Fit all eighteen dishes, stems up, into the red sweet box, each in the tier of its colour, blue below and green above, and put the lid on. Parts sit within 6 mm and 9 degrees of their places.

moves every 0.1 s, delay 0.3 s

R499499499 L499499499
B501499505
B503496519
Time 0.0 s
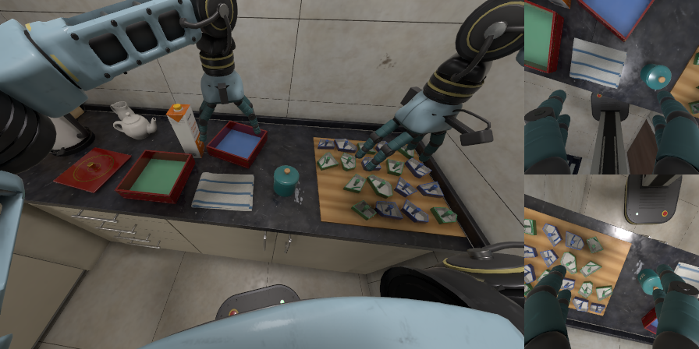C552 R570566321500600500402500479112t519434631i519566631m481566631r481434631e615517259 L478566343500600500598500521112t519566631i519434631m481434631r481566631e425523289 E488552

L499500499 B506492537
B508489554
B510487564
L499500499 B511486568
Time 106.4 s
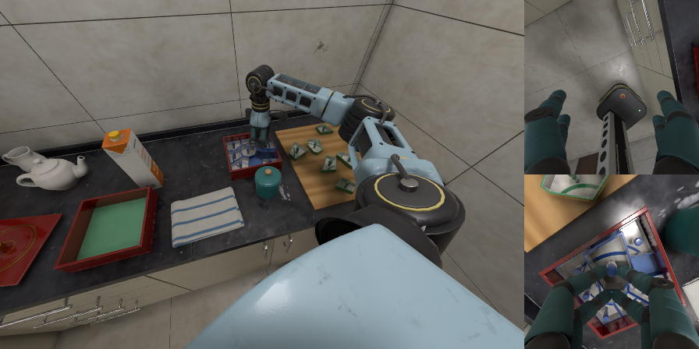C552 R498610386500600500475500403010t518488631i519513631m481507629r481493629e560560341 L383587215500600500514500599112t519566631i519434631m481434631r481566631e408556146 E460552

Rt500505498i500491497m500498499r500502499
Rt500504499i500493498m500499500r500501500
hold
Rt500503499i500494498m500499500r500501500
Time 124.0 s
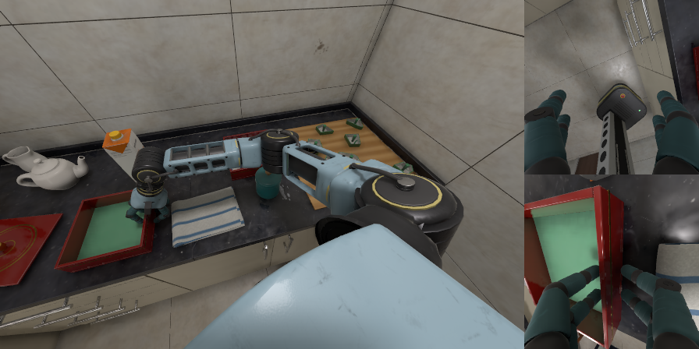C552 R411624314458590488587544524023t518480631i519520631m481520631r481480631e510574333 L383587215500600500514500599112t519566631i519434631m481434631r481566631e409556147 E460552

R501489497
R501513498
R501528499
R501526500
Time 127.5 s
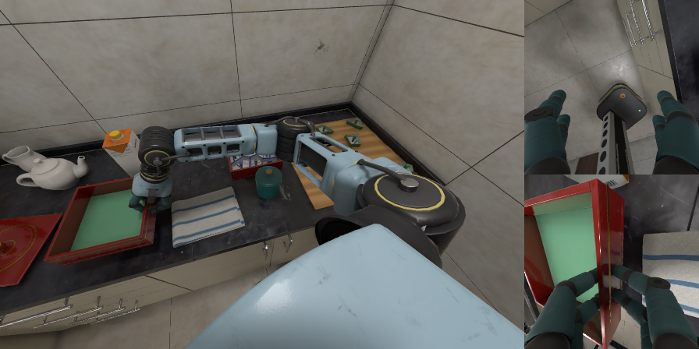C552 R424606315454588487585548523002t518491631i519509630m481509630r481491631e524568340 L383587215500600500514500599112t519566631i519434631m481434631r481566631e409556146 E460552

R563470514e564482505
R562470517
R561471519
R560470523
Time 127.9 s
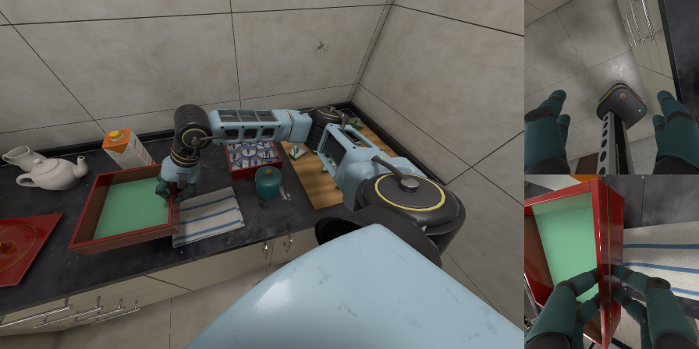C552 R445596319454588487585548523002t518491631i519509630m481509630r481491631e543564343 L383587215500600500514500599112t519566631i519434631m481434631r481566631e409556146 E460552

R559470526500499501500t500527483i500464473r500538469
R557470530
R555470533
R552472537
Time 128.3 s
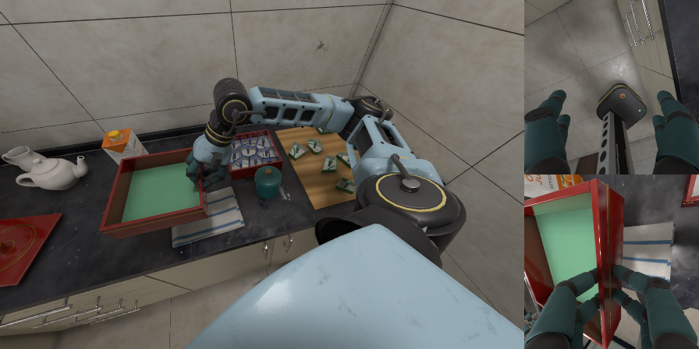C552 R464587326454588487585548523002t518491631i519509630m481509630r481491631e563557341 L383587215500600500514500599112t519566631i519434631m481434631r481566631e409556146 E460552

R550475542
R547482547
R545490552
R542495555499500502500
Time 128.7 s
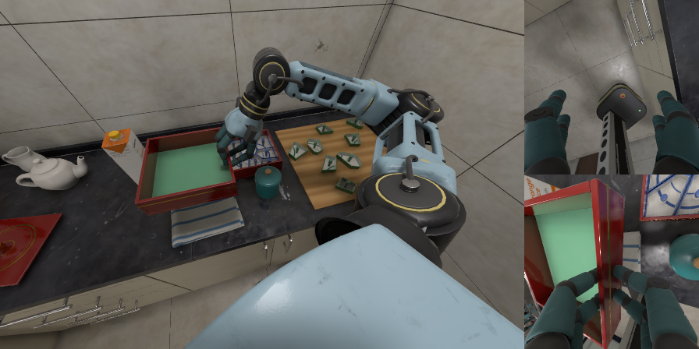C552 R481578338454588487585548524002t518491631i519509630m481509630r481491631e579551334 L383587215500600500514500599112t519566631i519434631m481434631r481566631e408556146 E460552

R539498558
R536498560
R533499562
R530499563
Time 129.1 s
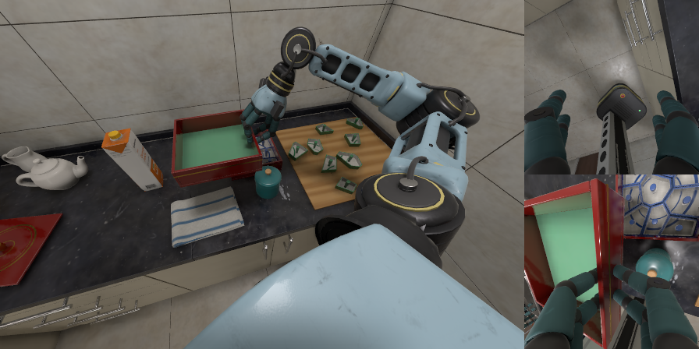C552 R495576355454588486585548524002t518491631i519509630m481509630r481491631e585549329 L383587215500600500514500599112t519566631i519434631m481434631r481566631e408556146 E460552

R528500563
R525507559e481505514
R522517552
R516535537
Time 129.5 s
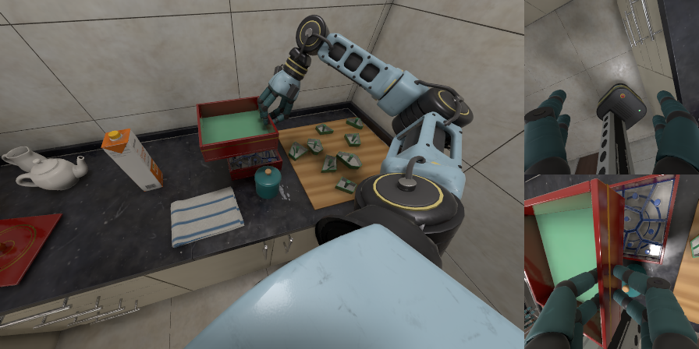C552 R505576376454588486585548524002t518491631i519509630m481509630r481491631e581550332 L383587215500600500514500599112t519566631i519434631m481434631r481566631e408556146 E460552

R510550523m500464474
R506561513
R505562508
R504552505
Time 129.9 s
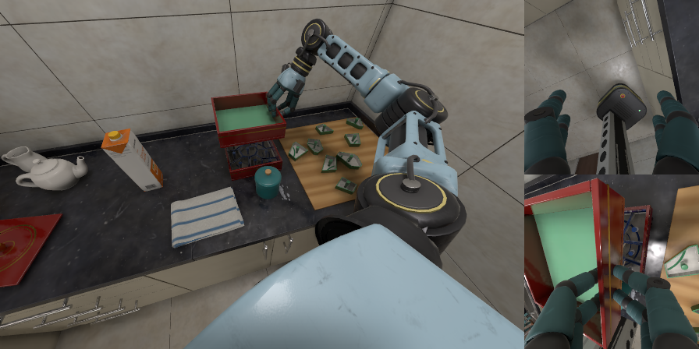C552 R511585390454588486584548523002t518491631i519509630m481509630r481491631e576553335 L383587214500600500514500599112t519566631i519434631m481434631r481566631e408556146 E460552

R503539502
R502523500
Ri500464474r500539468
hold
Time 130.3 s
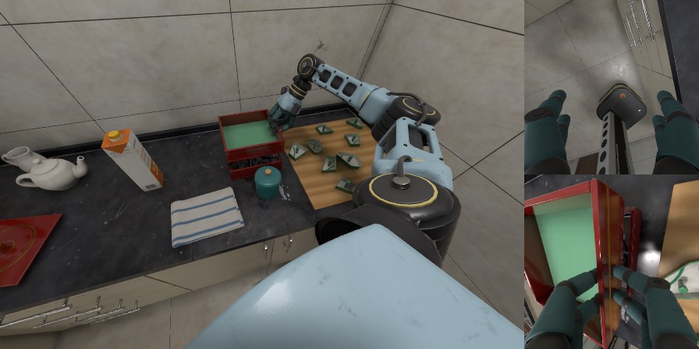C552 R512604393454588486585548524002t518491631i519509630m481509630r481491631e576557334 L383587214500600500514500599112t519566631i519434631m481434631r481566631e408556146 E460552

hold
hold
hold
R501497499499500503500
R500496498
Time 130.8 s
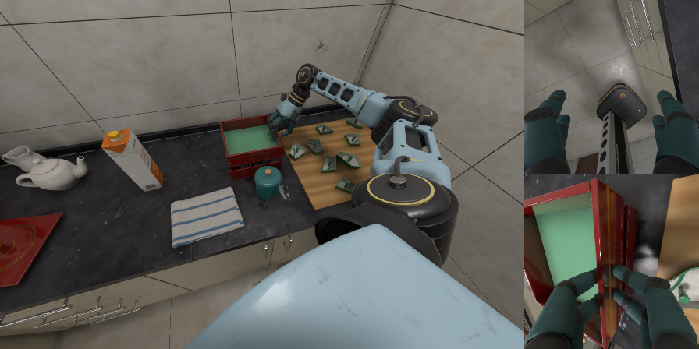C552 R512607393455588487585547524002t518491631i519509630m481509630r481491631e576557334 L383587215500600500514500599112t519566631i519434631m481434631r481566631e408556146 E460552

hold
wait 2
R501500497499500500500
R502502495499500498500
R502504495499500498500
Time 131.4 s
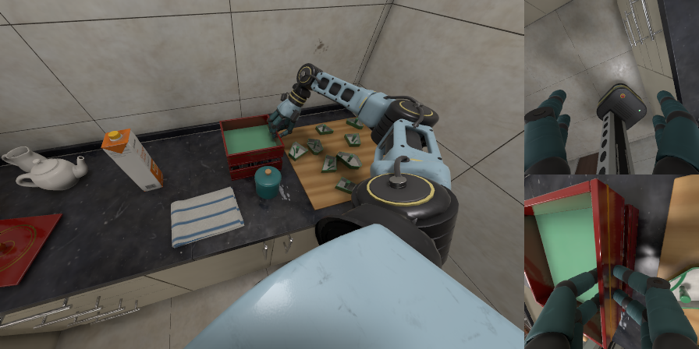C552 R512607393454588486584548523002t518491631i519509630m481509630r481491631e576557334 L383587215500600500514500599112t519566631i519434631m481434631r481566631e408556146 E460552

R502503496499500499500
R500502499
R497500500
R497500500
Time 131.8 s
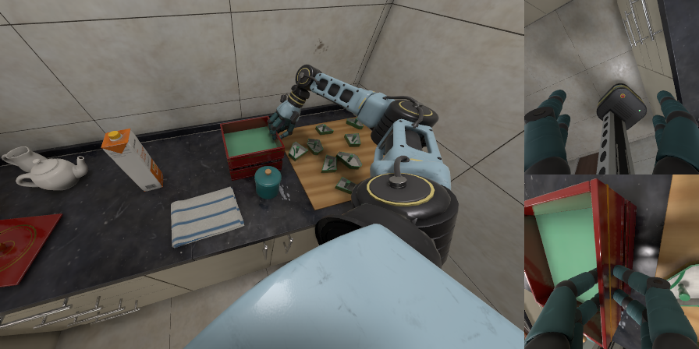C552 R512609392457589486586546523002t518491631i519509630m481509630r481491631e576557334 L383587215500600500514500599112t519566631i519434631m481434631r481566631e408556146 E460552

R498501500500500503500
R501504499501500504500
R502506499501500505500
hold
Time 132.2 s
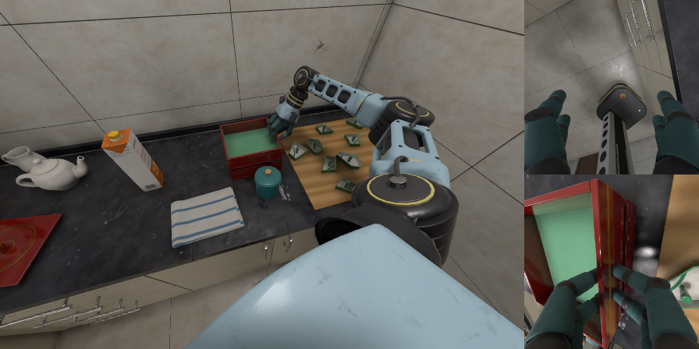C552 R511610392457589485586545523002t518491631i519509630m481509630r481491631e575558335 L383587214500600500514500599112t519566631i519434631m481434631r481566631e408556146 E460552

Rr500539467
hold
R500498498
hold
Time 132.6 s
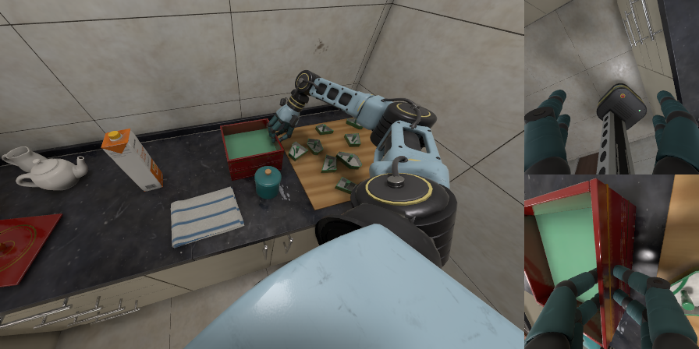C552 R512612392455588487585547523002t518491631i519509630m481509630r481491631e576558334 L383587215500600500514500599112t519566631i519434631m481434631r481566631e408556146 E460552

hold
R500499499500500500500t500515493i500480490m500480490r500523487
Rt500499500i500499500m500501500r500501500
Rt500498500i500502500m500502500r500498500
Rt500496500i500504500m500504500r500496500
R500500499t500495499i500506500m500506500r500495499
Rt500495499i500507500m500506500r500495499
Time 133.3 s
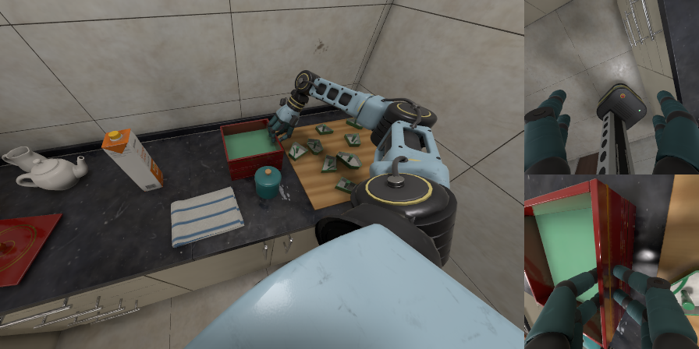C552 R511612392455589487585546523005t518489631i519510631m481510631r481489632e576558334 L383587215500600500514500599112t519566631i519434631m481434631r481566631e408556146 E460552

Rt500497500i500504500m500504500
hold
hold
hold
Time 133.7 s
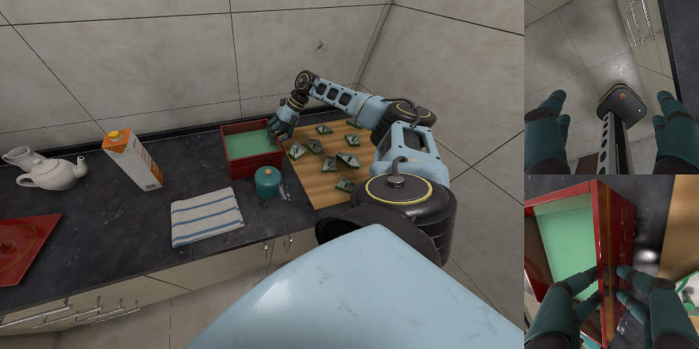C552 R511612392455588487585547523017t518483630i519516631m481516631r481484631e576558334 L383587215500600500514500599112t519566631i519434631m481434631r481566631e408556146 E460552

R501492499
R501478499
R506462497501499499500
R516449492501496498500
R534455485502491495500
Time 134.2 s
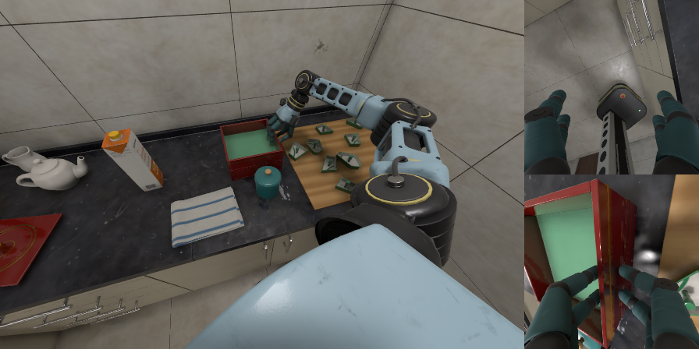C552 R511610392455588487585547523018t518483631i519517631m481517631r481483631e576558334 L383587215500600500514500599112t519566631i519434631m481434631r481566631e408556146 E460552

R553476477504483490500
R567500472506477486500
R574517470508473483500
R575525469509472483500
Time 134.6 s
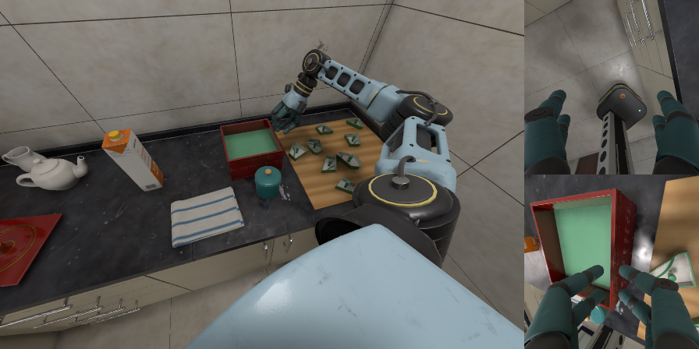C552 R520596389460591486585542532018t518483631i519517631m481517631r481482631e582553331 L383587215500600500514500599112t519566631i519434631m481434631r481566631e408556146 E460552

R575528469511472484500
R574529469512472485500e531471457
R574530469513472486500e528471453
R564529472511476488500
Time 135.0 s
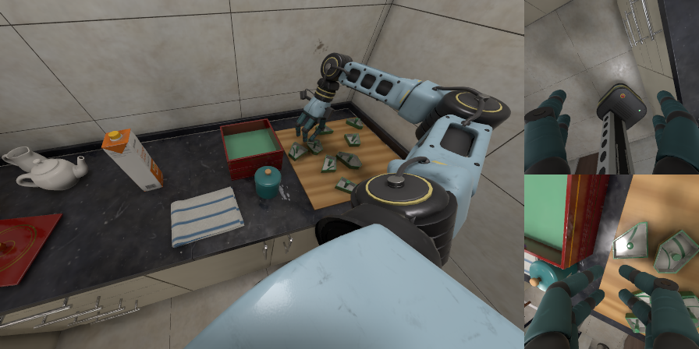C552 R545603379482597487577522560018t518483631i519517631m481517631r481482631e593545320 L383587215500600500514500599112t519566631i519434631m481434631r481566631e408556146 E460552

R549529479508483492500
R530523486505490495500
R514514493
R505506497501498499500
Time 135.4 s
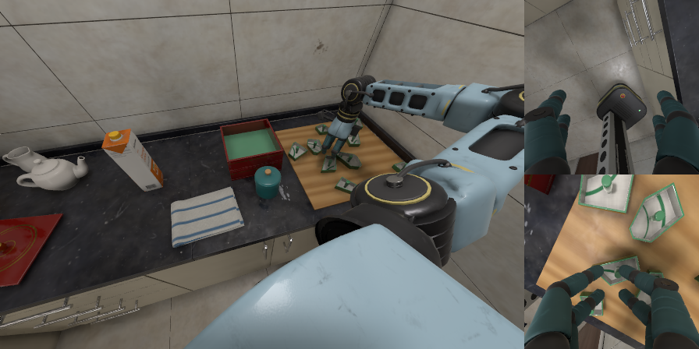C552 R567613370498600498559503581018t518483631i519517631m481517631r481482631e601536307 L383587215500600500514500599112t519566631i519434631m481434631r481566631e408556147 E460552

hold
hold
hold
hold
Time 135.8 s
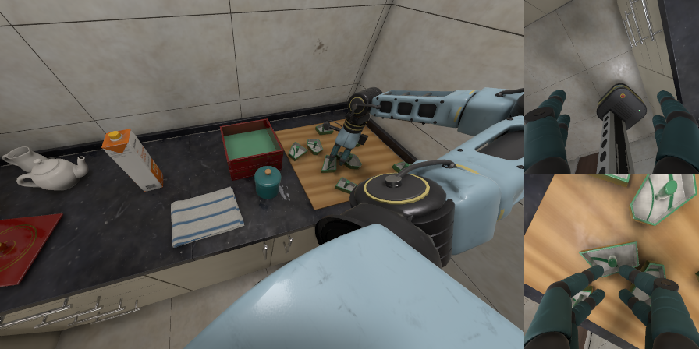C552 R570617369500600500555500583018t518483631i519517631m481517631r481482631e602535305 L383587215500600500514500599112t519566631i519434631m481434631r481566631e408556147 E460552

hold
R500500501
hold
hold
R500500500
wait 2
Re502505498
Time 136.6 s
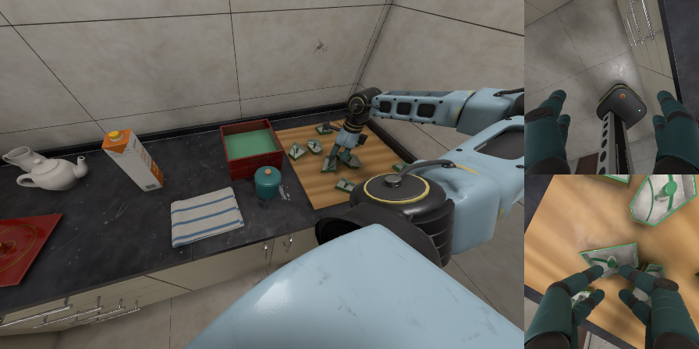C552 R570617369500600500555500583018t518483631i519517631m481517631r481482631e601535305 L383587215500600500514500599112t519566631i519434631m481434631r481566631e408556147 E460552

Re504513497
Re506520495
R501499499e506522494
Re505523495
Re504524496
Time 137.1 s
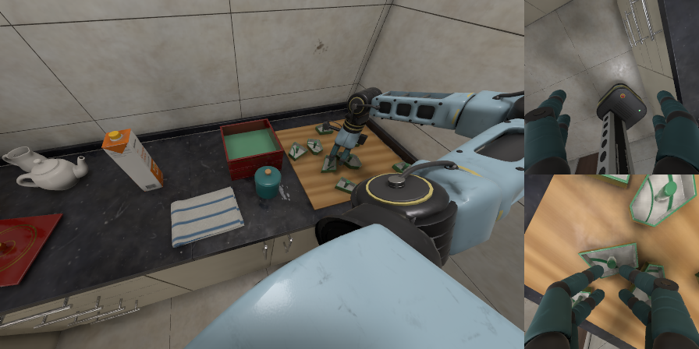C552 R570617369500600500555500583018t518483631i519517631m481517631r481482631e603538304 L383587215500600500514500599112t519566631i519434631m481434631r481566631e408556147 E460552

Re504526497
Re502525497 Le500500500
hold
hold
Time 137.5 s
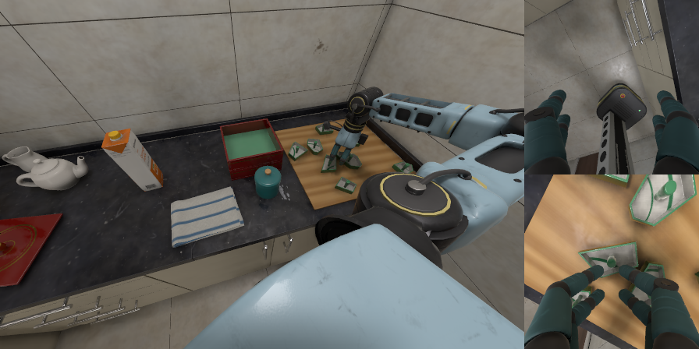C552 R570617369500600500555500583018t518483631i519517631m481517631r481482631e604546302 L383587215500600500514500599112t519566631i519434631m481434631r481566631e408556147 E460552

hold
hold
R500507500t500498500i500503500m500502500r500498500
R500514500
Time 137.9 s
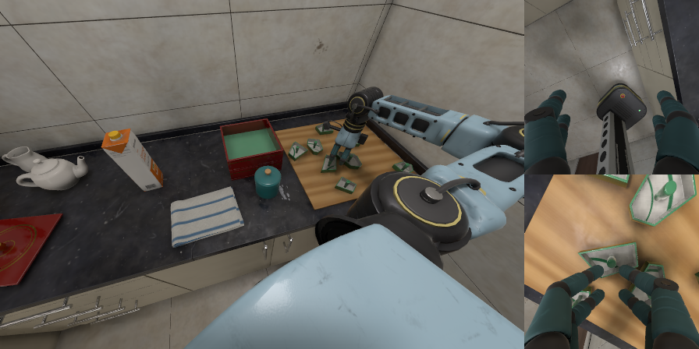C552 R570617369500600500555500583018t518483631i519517631m481517631r481482631e604550302 L383587215500600500514500599112t519566631i519434631m481434631r481566631e408556147 E460552

R500518500
R501517500e498504503
R501511500
hold
R500502499
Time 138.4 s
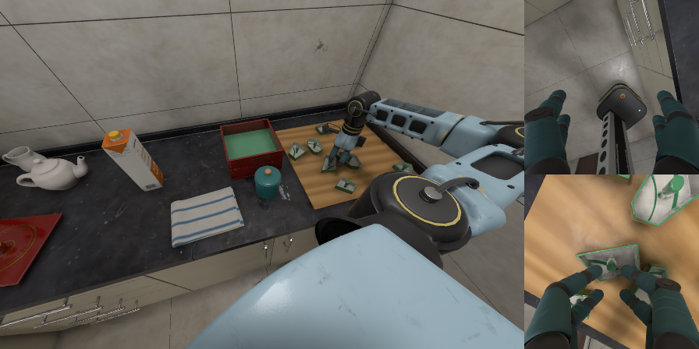C552 R570621369500600500555500583023t518481631i519520631m481519631r481481631e604550303 L383587215500600500514500599112t519566631i519434631m481434631r481566631e408556147 E460552

hold
hold
hold
Rt500505500i500496500m500496500r500504500
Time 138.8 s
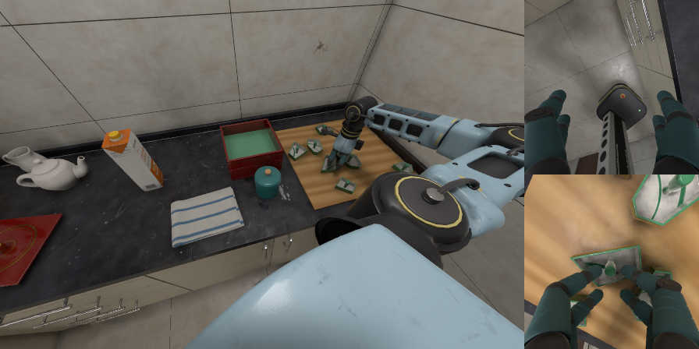C552 R570624369500600500555500583023t518481631i519520631m481519631r481481631e604551303 L383587215500600500514500599112t519566631i519434631m481434631r481566631e408556147 E460552

hold
Rt500505500i500496500m500496500r500504500
Rt500504500i500496500m500496500r500504500
Ri500496500m500496500r500504500
Rt500502499i500498499m500498499r500502499
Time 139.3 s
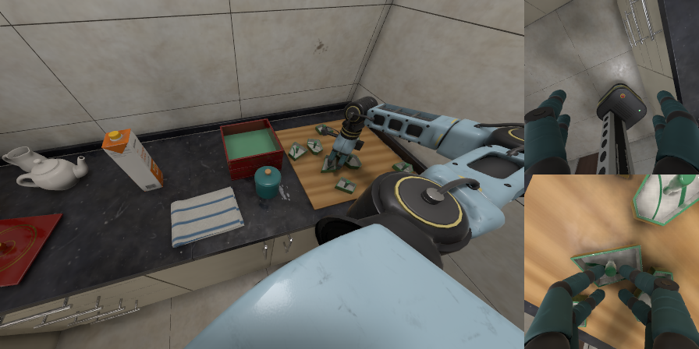C552 R570624369500600500555500583014t518486631i519516631m481515631r481484631e604551303 L383587215500600500514500599112t519566631i519434631m481434631r481566631e408556147 E460552

Rt500505498i500492497m500493497r500507497
Rt500509496i500487495m500488495r500512495
R500492499t500510496i500485494m500488495r500512495
R500480499t500510496i500485494m500491496r500509496
R492465501500499500500
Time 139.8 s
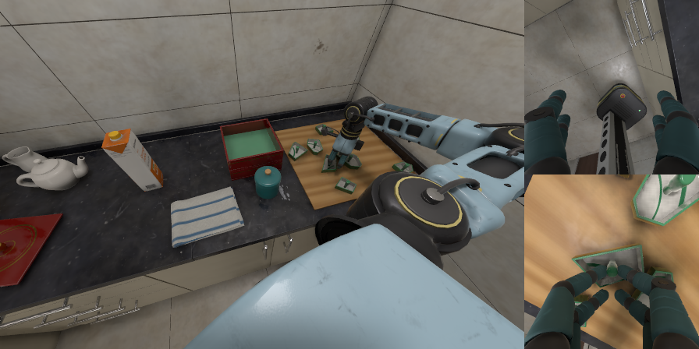C552 R570624369500600500555500583009t518488630i519514630m481508628r481492628e604551303 L383587215500600500514500599112t519566631i519434631m481434631r481566631e408556147 E460552

R478454505500497500500i500486494m500493497r500507497
R461451509500493500500t500508497i500487495m500494498r500506498
R445456513500489500500
R436463515500486500500i500488495m500495498r500505498
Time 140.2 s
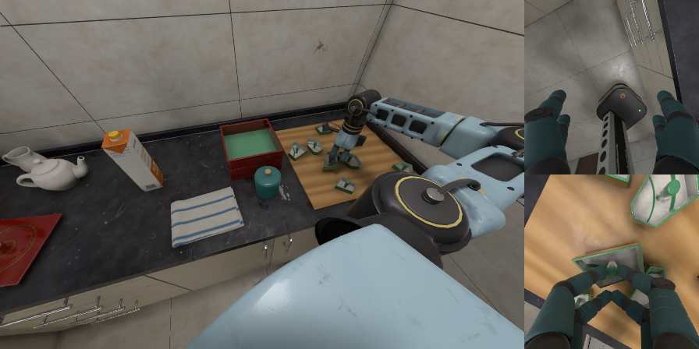C552 R568615370500600500554500584008t518489630i519513630m481506628r481494628e604550303 L383587215500600500514500599112t519566631i519434631m481434631r481566631e408556147 E460552

R431468517500484500500t500507498
R429472517500484500500i500489496m500496498r500504498
R428478517500484500500t500506498i500490497m500497499r500503499
R426486517500484500500i500491497m500498499r500502499
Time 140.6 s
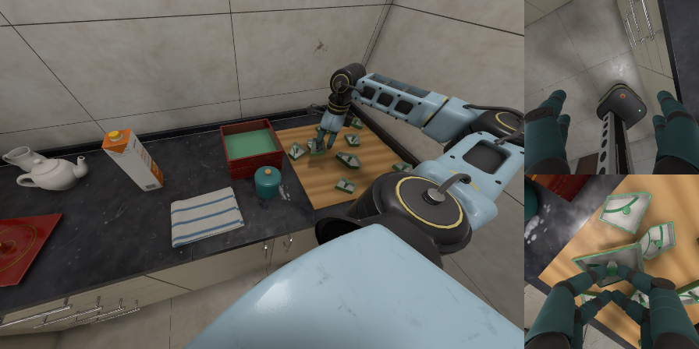C552 R549601375500600500542500591009t518489630i519513630m481506628r481494628e597549316 L383587215500600500514500599112t519566631i519434631m481434631r481566631e408556147 E460552

R425493517500484501500t500505498i500492497m500499500r500501500e448494542
R424498517500484501500t500504498i500493497m500501500r500499500e443493538
R424499517501484501500t500503499i500494498e439494534
R424500517501484501500i500495498m500501500r500499500e435494529
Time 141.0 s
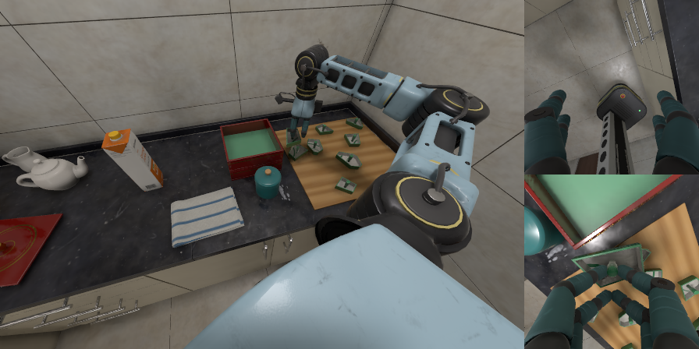C552 R525596381501600499525501597009t518489631i519514631m481507629r481493629e582548331 L383587215500600500514500599112t519566631i519434631m481434631r481566631e408556146 E460552

R424499518501484501500i500494498
R424499518501484501500t500505498i500493497m500499499r500501499
R425500518501485501500i500492497m500498499r500502499
R432500515501488501500t500506498
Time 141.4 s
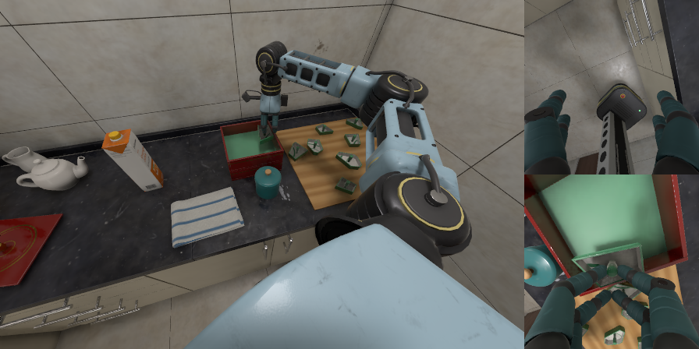C552 R499596387501600499506501600010t518488631i519514631m481508629r481492629e560546342 L383587215500600500514500599112t519566631i519434631m481434631r481566631e408556146 E460552

R446500512501492501500i500491497m500497499r500503499
R464500508502495501500t500507498i500490496m500496499r500504499
R482500504t500506498m500497499r500503499
Ri500491497
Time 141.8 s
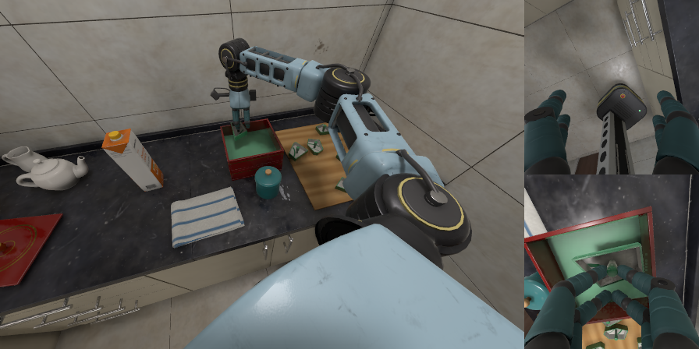C552 R476595392501600499492501600009t518488631i519514631m481507628r481493628e535545344 L383587215500600500514500599112t519566631i519434631m481434631r481566631e409556146 E460552

Rt500504498i500492497m500499500r500501500
Rt500504499i500494498m500501501r500499501
Rt500503499
Ri500495498m500501500r500499500
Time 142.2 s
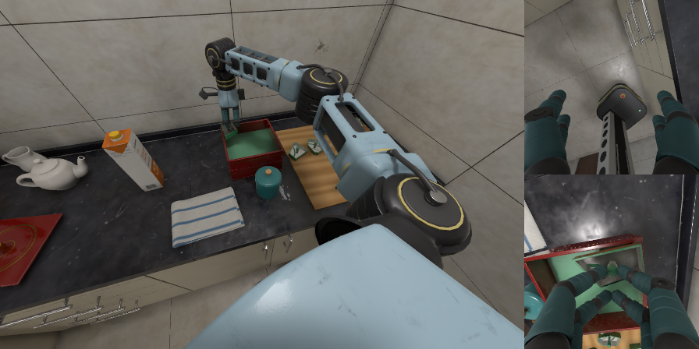C552 R471596393500600500489500599009t518489631i519514631m481507629r481493628e530545344 L383587214500600500514500599112t519566631i519434631m481434631r481566631e409556146 E460552

Rt500503499i500496499m500502501r500498501
R502499500t500502499i500497499
R503499500m500502501r500498501
Rm500502500r500498500
